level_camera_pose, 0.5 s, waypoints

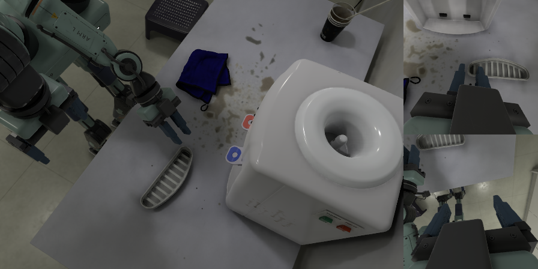R -228 518 221, 0 100 0, -50 0 -86, 94. L -7 713 310, 57 68 -46, -62 0 -78, 26. Camera 794, 6 91 40, 100 -7 0
R443630305500600500450500414094 L498678328557568454438500422026

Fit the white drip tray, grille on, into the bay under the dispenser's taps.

L503691324557568455438500422026
